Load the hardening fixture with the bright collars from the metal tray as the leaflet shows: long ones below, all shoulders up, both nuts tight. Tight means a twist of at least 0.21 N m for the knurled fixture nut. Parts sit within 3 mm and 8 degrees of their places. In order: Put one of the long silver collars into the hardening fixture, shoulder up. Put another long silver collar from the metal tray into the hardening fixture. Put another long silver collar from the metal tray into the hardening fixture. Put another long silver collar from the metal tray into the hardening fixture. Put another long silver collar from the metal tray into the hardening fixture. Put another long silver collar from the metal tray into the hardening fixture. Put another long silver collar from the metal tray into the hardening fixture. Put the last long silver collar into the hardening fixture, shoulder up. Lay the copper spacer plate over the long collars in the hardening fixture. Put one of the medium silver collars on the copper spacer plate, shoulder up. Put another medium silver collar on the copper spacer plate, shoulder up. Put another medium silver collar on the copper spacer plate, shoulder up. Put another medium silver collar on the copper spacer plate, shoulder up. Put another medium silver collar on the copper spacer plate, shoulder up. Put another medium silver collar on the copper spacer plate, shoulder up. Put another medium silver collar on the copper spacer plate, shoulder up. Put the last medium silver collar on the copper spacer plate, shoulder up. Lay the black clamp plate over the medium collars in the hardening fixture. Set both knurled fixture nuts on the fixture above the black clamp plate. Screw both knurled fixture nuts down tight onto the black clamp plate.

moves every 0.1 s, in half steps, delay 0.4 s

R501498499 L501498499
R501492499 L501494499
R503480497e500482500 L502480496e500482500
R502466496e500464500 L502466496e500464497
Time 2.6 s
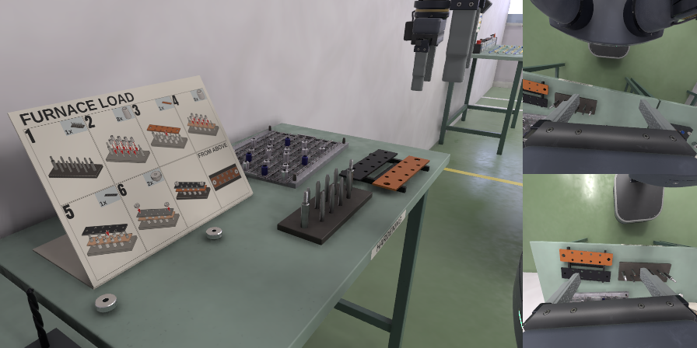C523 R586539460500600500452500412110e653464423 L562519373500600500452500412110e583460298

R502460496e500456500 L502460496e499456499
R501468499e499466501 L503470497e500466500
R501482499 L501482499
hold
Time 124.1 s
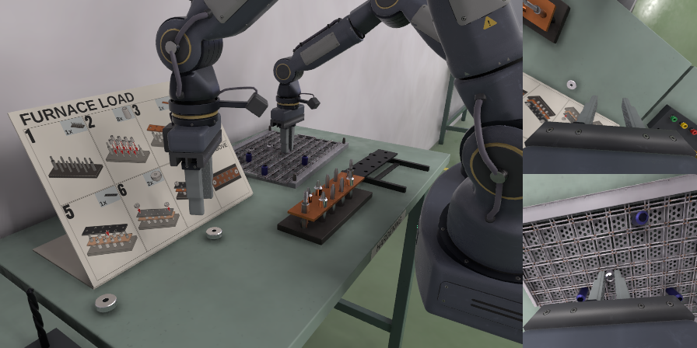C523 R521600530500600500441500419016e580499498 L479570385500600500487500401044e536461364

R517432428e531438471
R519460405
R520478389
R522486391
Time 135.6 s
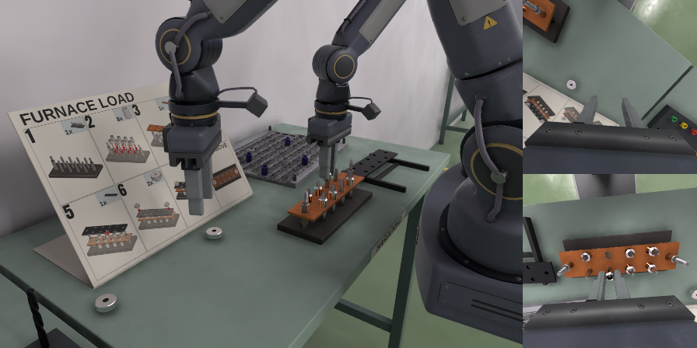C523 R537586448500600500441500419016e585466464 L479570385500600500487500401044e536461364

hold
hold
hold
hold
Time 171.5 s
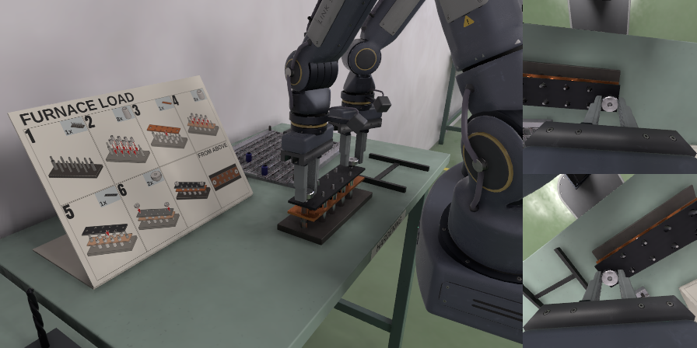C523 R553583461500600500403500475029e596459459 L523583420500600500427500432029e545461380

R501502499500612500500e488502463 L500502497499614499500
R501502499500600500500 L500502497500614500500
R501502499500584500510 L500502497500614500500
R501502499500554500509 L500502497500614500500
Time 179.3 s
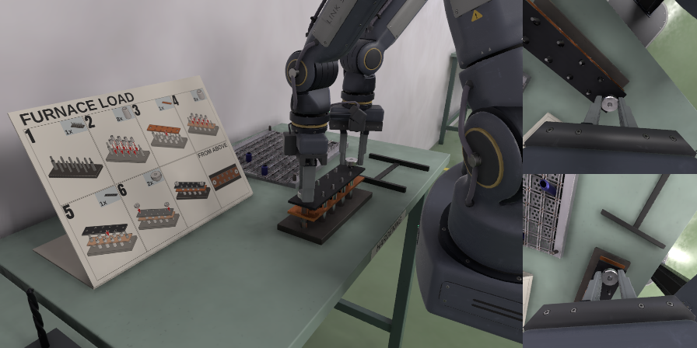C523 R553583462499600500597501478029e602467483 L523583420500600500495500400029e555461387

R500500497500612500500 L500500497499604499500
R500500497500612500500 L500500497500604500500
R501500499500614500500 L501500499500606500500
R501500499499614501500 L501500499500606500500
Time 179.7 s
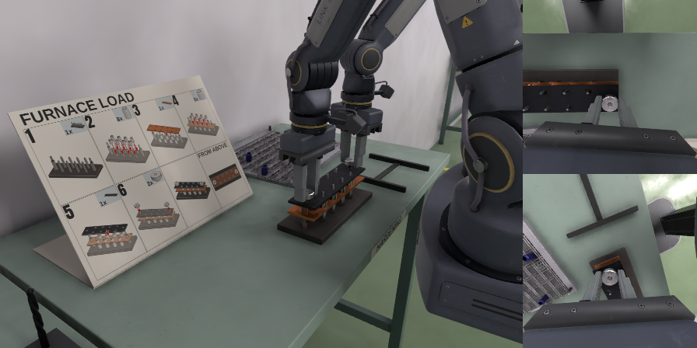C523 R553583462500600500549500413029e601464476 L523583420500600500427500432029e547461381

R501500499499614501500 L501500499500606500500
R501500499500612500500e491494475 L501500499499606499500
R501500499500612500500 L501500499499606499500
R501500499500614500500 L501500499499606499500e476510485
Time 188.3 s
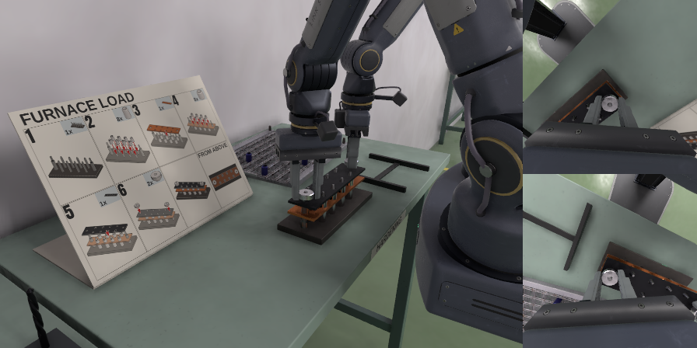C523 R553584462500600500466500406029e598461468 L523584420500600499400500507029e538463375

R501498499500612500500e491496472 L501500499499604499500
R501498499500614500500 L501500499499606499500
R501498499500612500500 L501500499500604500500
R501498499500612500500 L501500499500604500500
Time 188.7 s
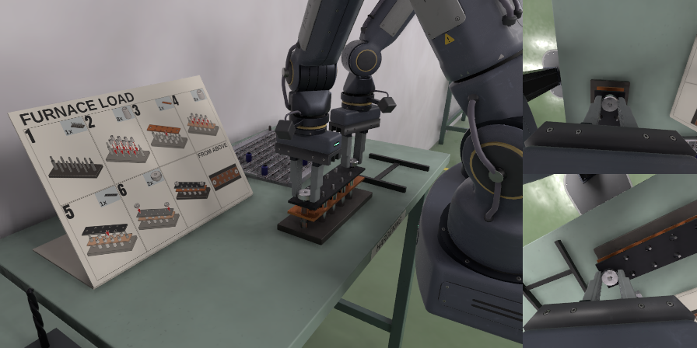C523 R553584462500600500412500453029e597460463 L523584420500600500427500568029e533464371

R501498499500614500500 L501500499500608500500
R501498499500610500500 L501500499500604500500
R501498499500600500500 L501500499500594500500
R501498499500582500510 L500500497500576500510
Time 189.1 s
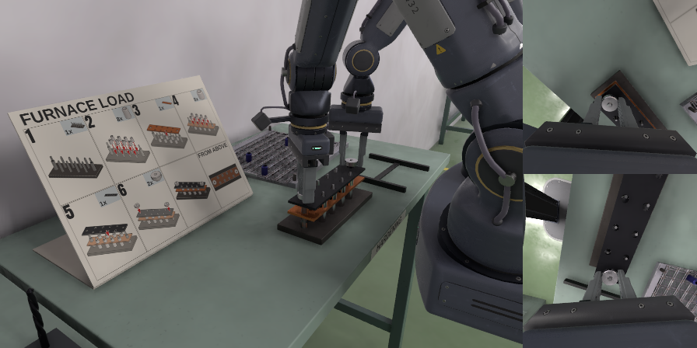C523 R553584462500600500405500532029e595459456 L523584420500600500494500600029e528467367

R501498499500552500500 L501500496500548500509
R501498499500524500500 L501500496500524500500
hold
hold
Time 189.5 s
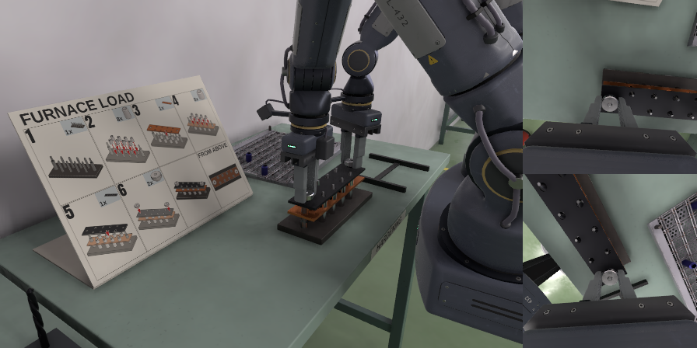C523 R553584462500600500457500590029e592459447 L523584420500600500563500577029e522471364

hold
L501498501
L501498501500500500500
hold
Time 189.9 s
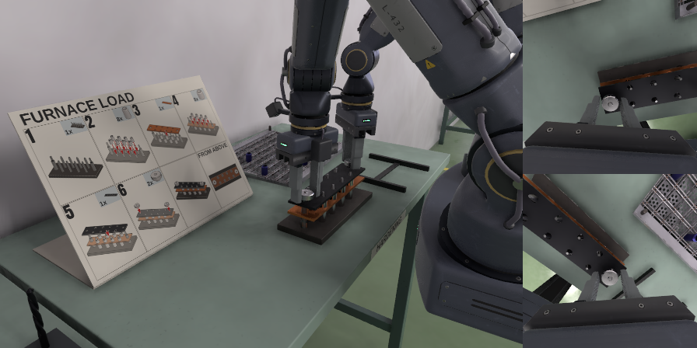C523 R553584461500600500481500598039e591459444 L522584419500600500580500560038e521472362

hold
R503500500500468500500 L503500500500470500500e510492510
R503500500500434500500 L503500500500438500500
R503498500500410500500 L503498500500414500500
R501498499499396501500 L501498499500400500500
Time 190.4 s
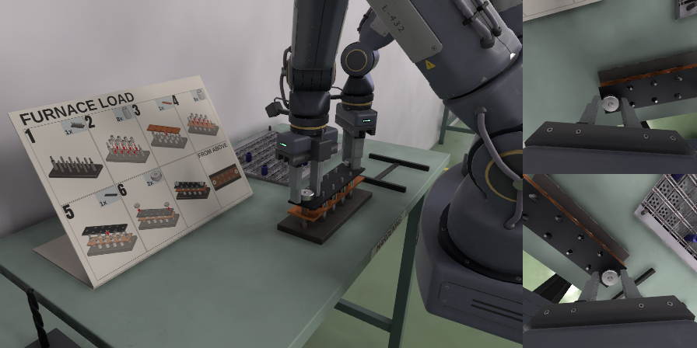C523 R553584461500600500480500598039e591459444 L522584420500600500580500560038e521472362

R501498499499388501500 L501498499500394500500
R501500501501386501500 L503498500500394500500
R501500499501386501500 L501498499499394501500
R501498499500390500500 L501498499499396501500
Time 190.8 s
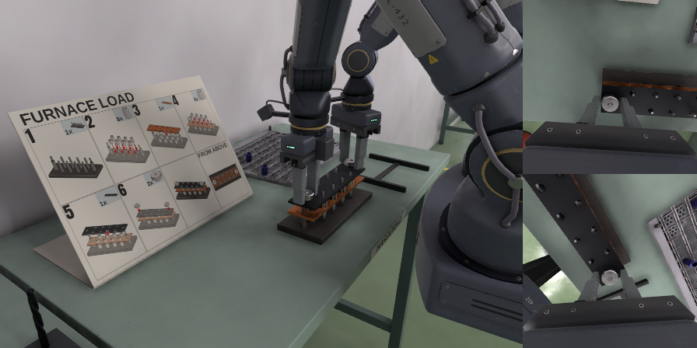C523 R553584461500600500443500582039e593459448 L523584420500600500552500586038e524470365

R503498500500388500500 L500498500500396500500
R501498499500386500500 L501500499501394501500
R501498499500386500500 L501500499500392503500
R501500499500388500500 L503498500500394500500
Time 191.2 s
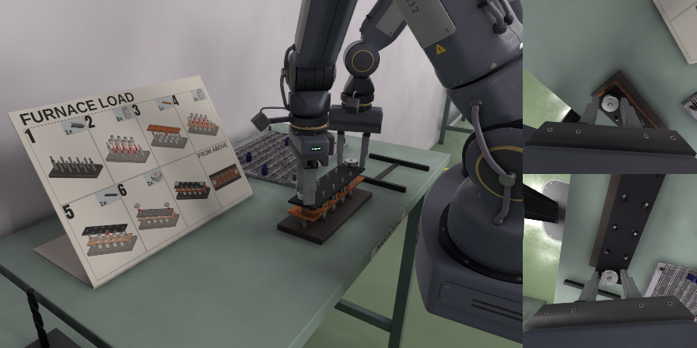C523 R553584461499600500401499514039e595459457 L523584419500600500477501597038e529467368

R501500499501388501500 L501498501500396500500
R501498499501390501500 L501498499500398500500e533492526
R503498500500390500500 L501498499500396500500
R503500500500388500500 L501500499500394500500
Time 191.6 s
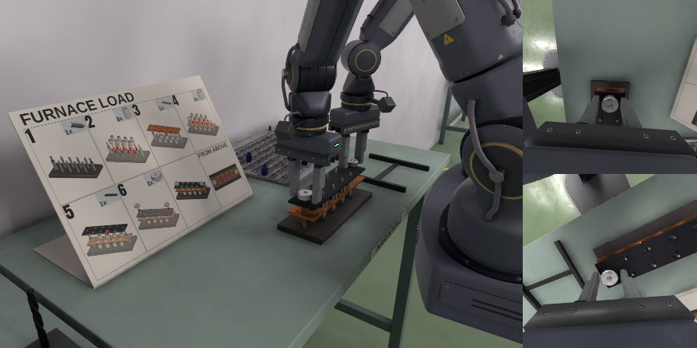C523 R553584461500600500423500436039e597461465 L523584419500600500415500553038e535464372

R501500499500388500500 L501500499500396500500
R501498499500386500500 L501500499500394500500
R500498497501386501500 L501498499500394500500
R501500499501386501500e506518534 L501498499499392501500
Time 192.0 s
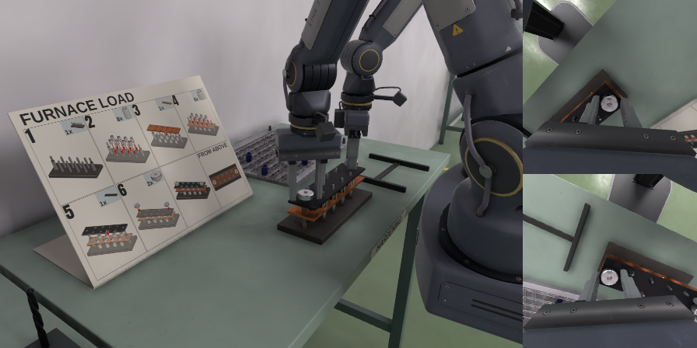C523 R553584462500600500495500400039e599463472 L523584420500600500402500479038e541462377

R501500499500386500500 L501498499499394501500
R501498499500388500500 L501500499500396500500
R501498499501388501500 L501500499501396501500
R501500499501388501500 L503500497501396501500
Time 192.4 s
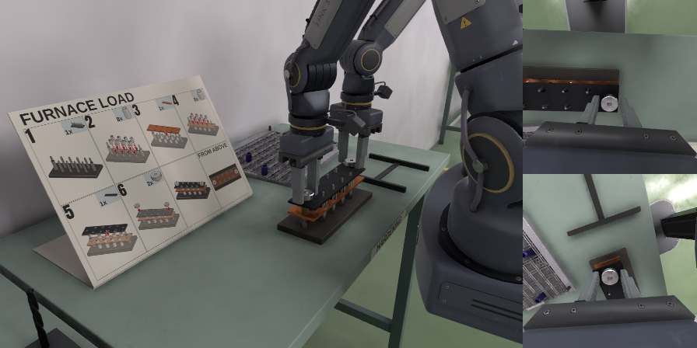C523 R553584462500600500569500428039e601465478 L522584420500600500445500417038e548461382

R501500499500386500500 L503498497500394500500
R501498499500386500500 L501498499500394500500
R501498499501390501500 L500498500500396500500
R501500499501390501500 L501500499500396500500
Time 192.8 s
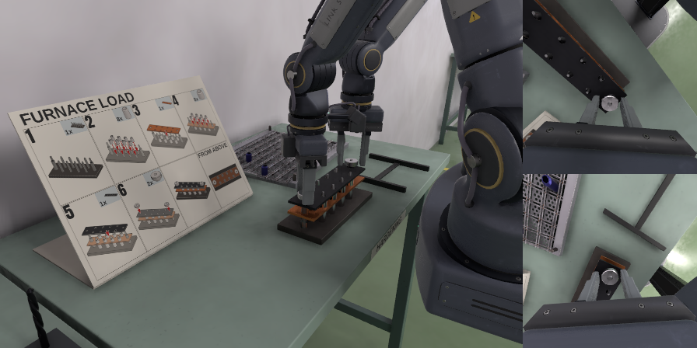C523 R553584462500600500600500503039e602469485 L522584420500600499519499402038e555461388

R500500497500386500500 L501500499499396501500
R500498497500388500500 L501500499499396501500
R501498499500402500500 L501498499501410501500
R503500497500420500500 L501498496501426501500
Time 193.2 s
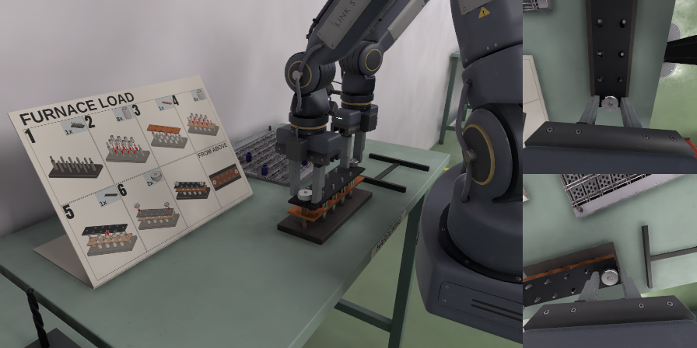C523 R553584462500600500558500581039e604473492 L523584420500600500587499451038e565464396

R500500497500452500500 L501500496500456500500
R500498497 L501500499500484500500
R501498499501498501500
R501498499501500501462 L500498497500502500462
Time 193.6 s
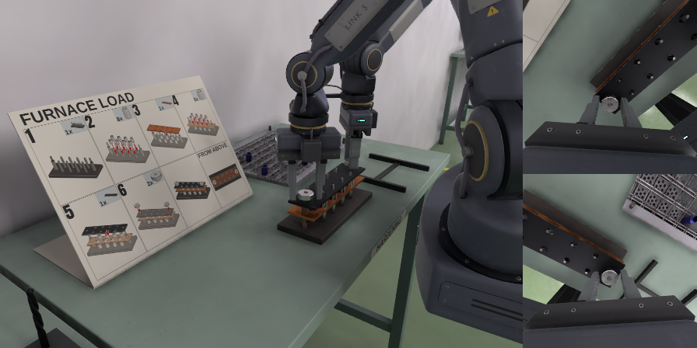C523 R553584462500600500493500600039e604477495 L523584420500600500599500513038e571466402

L500498497500502500500
hold
hold
hold
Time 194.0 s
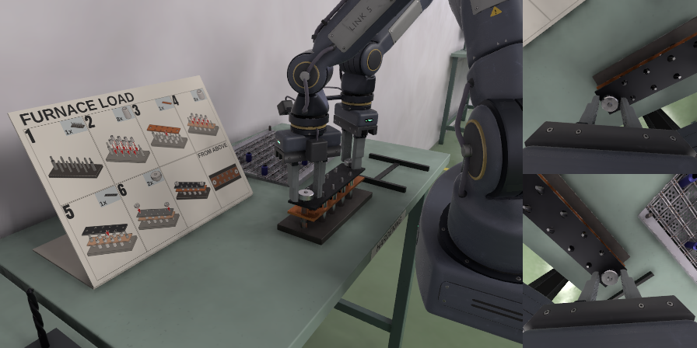C523 R553584462500600500471500596039e605478497 L523584420500600500594500533038e573468403

hold
R501500499500506500500 L500500497500504500500
R501500499500532500500 L500500497500530500500
R501500499500564500500 L500500497500560500500
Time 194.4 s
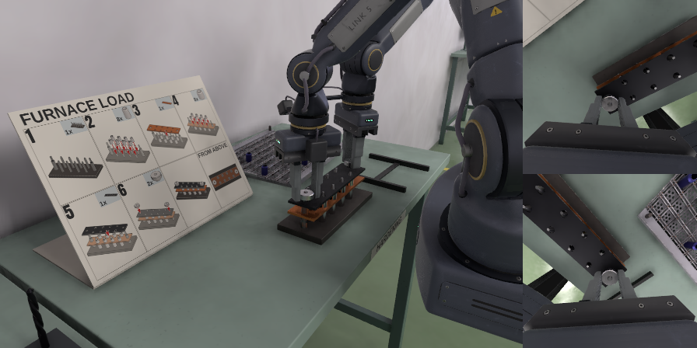C523 R553584462500600500471500596029e605478497 L523584420500600500594500533029e573468403

R501500499499590499500 L500500497500584500500
R501500499499606499500 L500500497500598500500
R501500499500610500500e494484480 L500500497500604500500
R501500499500612500500 L500500497500606500500
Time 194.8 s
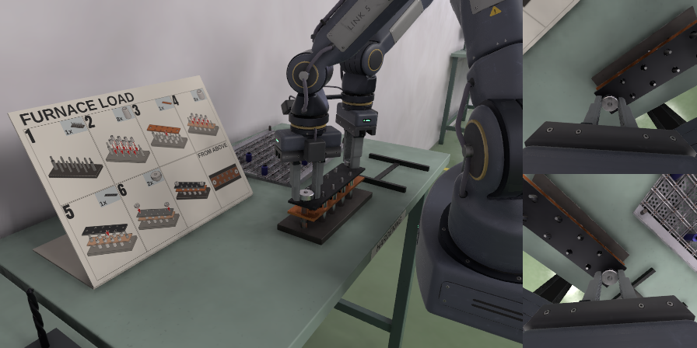C523 R553584462499600500487500599029e604477496 L523584420500600499598500519029e572467403

R501500499500612500500 L500500497501604499500
R501500499499612499500 L500500497501604499500
R501500499499614499500 L500500497500606500500
R501500499501612499500 L500500497500606500500
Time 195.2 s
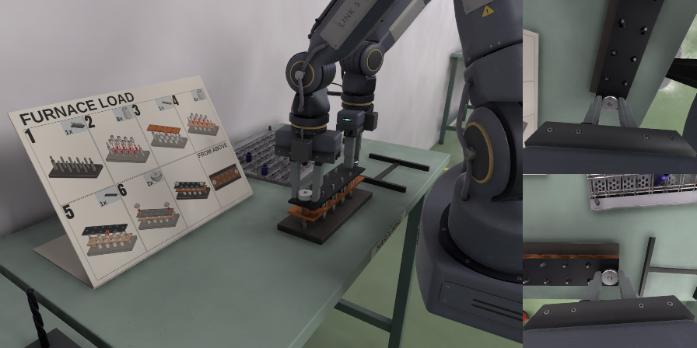C523 R553584462499600500559501580029e604473492 L523584420500600499586500449029e565464396

R501500499501614499500 L500500497500606500500
R501500499501614499500 L500500497499606499500e470500477
R501500499499612499500 L500500497499604499500
R501500499499614499500 L500500497500606500500
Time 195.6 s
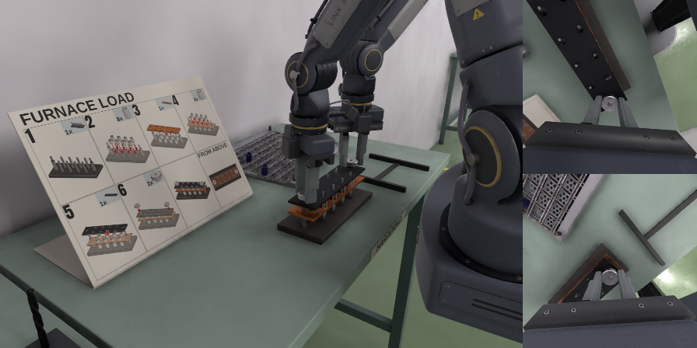C523 R553584462499600499599501512029e603470486 L523584420500600500527500404029e556461389

R501500499499614499500 L500500497500606500500
R501500499500614497500 L500500497500606500500
R501500499499612499500 L500500497500604500500
R501498499500612500500 L500500497500604500500
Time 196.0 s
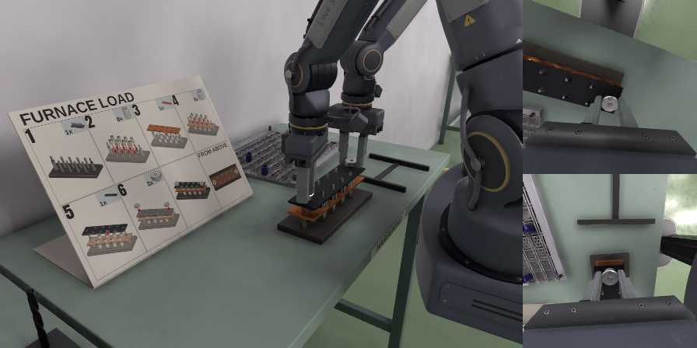C523 R553584462499600499575500434029e601466480 L523584420500600500451500413029e549461384

R501500499500612500500 L500500497500606500500
R501500499500614500500 L500500497499606499500
R501500499499614499500 L500500497499606499500
R501500499499612499500 L500500497500606500500
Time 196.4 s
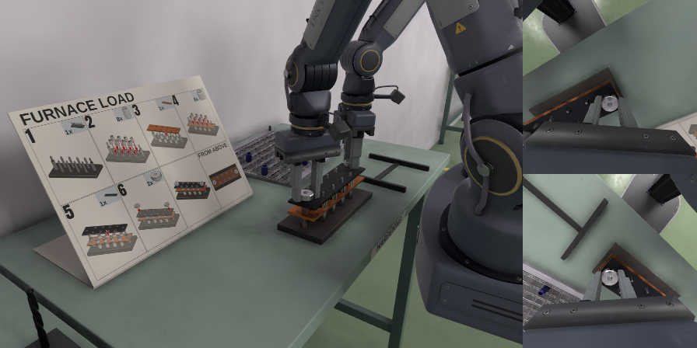C523 R553584462499600500503500400029e600464474 L523584420500600500404500472029e542462378

R501500499500610500500 L500500497500604500500
R501500499500612500500 L500500497500604500500
R501500499500612500500 L500500497500604500500
R501500499500610500500e490496471 L500500497500602500500
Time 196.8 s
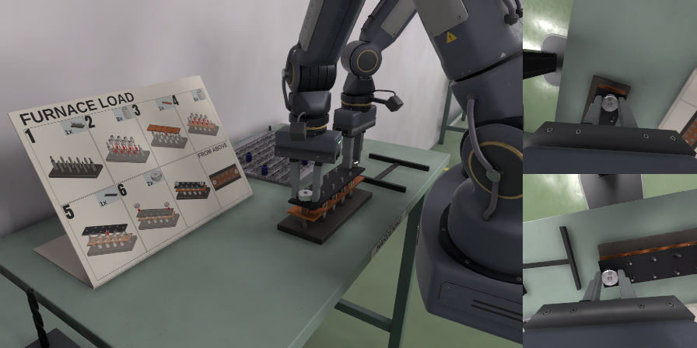C523 R553584462500600500421500439029e597461465 L523584420500600500417500556029e534464372

R501500499500610500500 L500500497500602500500
R501500499500612500500 L500500497500606500500
R501500499500612500500 L500500497500606500500e479514488
R501500499500610500500 L500500497500602500500
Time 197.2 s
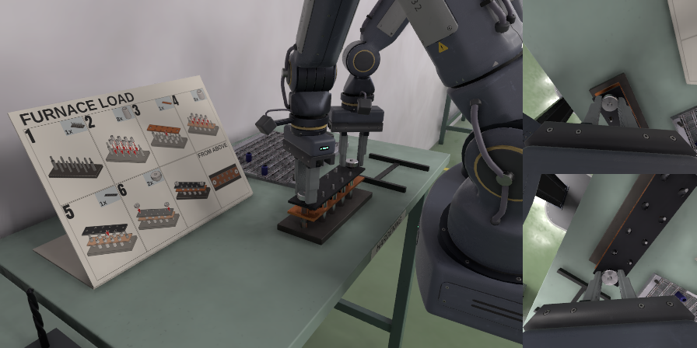C523 R553584462500600500400500506029e596460459 L523584420500600500470500596029e530466369

R501500499500600500500 L500500497500594500500
R501500499500584500510 L500500497500578500510
R501500499500554500500 L500500497500550500509
R501500499499524499500 L500500497500524500500
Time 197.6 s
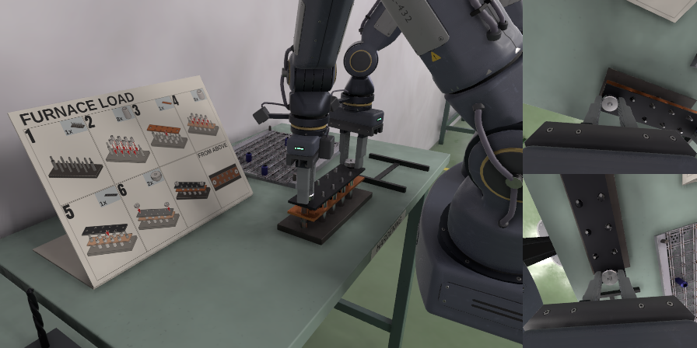C523 R553584462499600500444500583029e593459449 L523584420500600500553500585029e523470365

hold
R501498499500502500500
hold
hold
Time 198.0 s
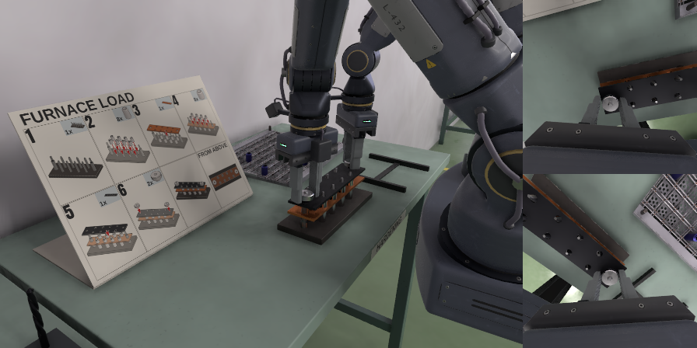C523 R553584461500600500484500599039e591459444 L522584419500600500582500557039e521472363

hold
hold
hold
R503500500500468500500 L503498500500470500500
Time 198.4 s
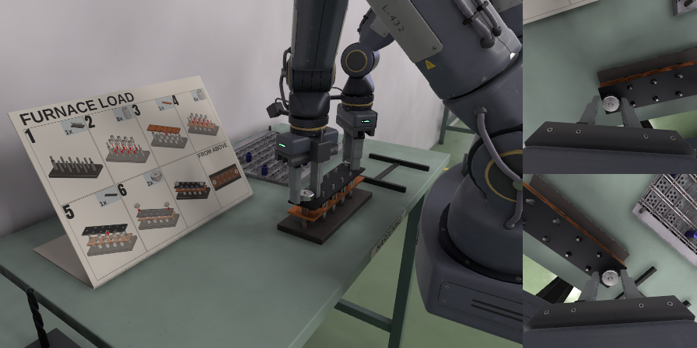C523 R553584461500600500485500599039e591459444 L522584419500600500582500557038e521472363

R503500500500432500500 L503498500500438500500
R501498501500406500500 L503498500500414500500
R500498500501394501500 L503500500500402500500
R501498499501390501500 L501500499499396501500
R503498500500390500500 L500498500499396501500
R503500500500386500500e512506551 L500498500500392500500
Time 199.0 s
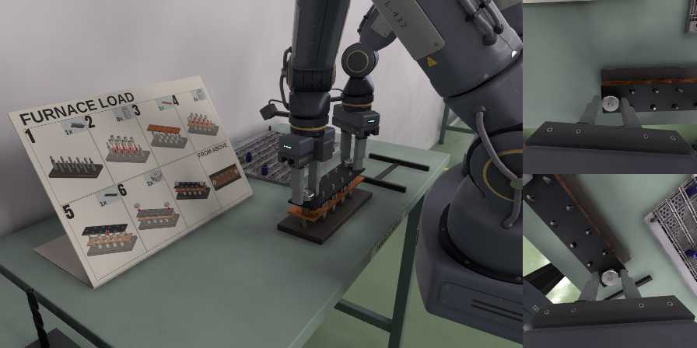C523 R553584461500600500446500584039e592459449 L523584420500600500555500584038e523470364

R501500499500388500500 L503498500500394500500
R501498499500388500500 L503498500500394500500
R501498499500388500500 L501498499500396500500
R501498499500388500500 L501500499501394501500
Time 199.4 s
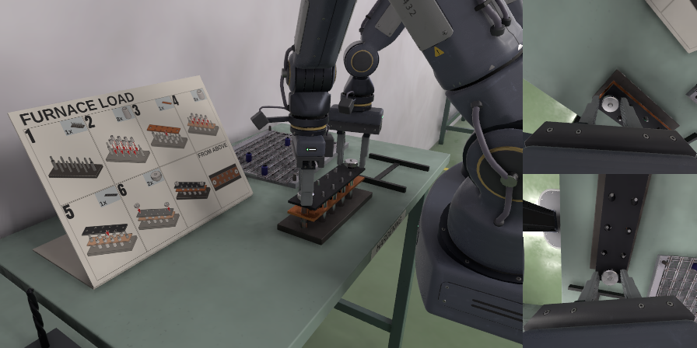C523 R553584462500600500404500528039e594459455 L522584420500600499491501600038e527468367

R501500499500388500500 L501500499499394501500
R503500500500390500500 L501498499499396501500
R501500499500388500500 L501498499500396500500e533490526
R501498499500388500500 L503500497500396500500
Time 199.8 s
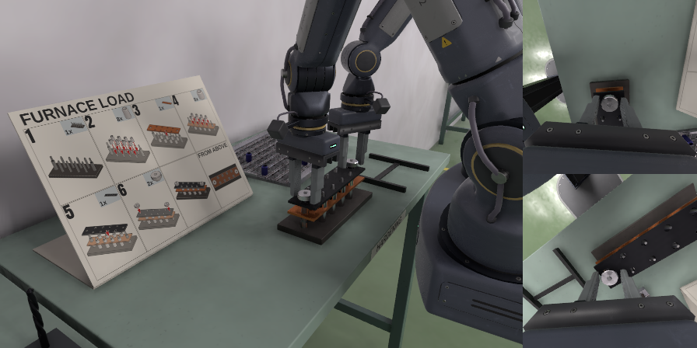C523 R553584461500600500415500448039e597460464 L522584420500600500423500564038e532465371

R501498499501386501500 L501500499500394500500
R501498499501386501500 L501498499500394500500
R501500499500388500500 L503498500500396500500
R501500499500390500500 L501498499499396501500
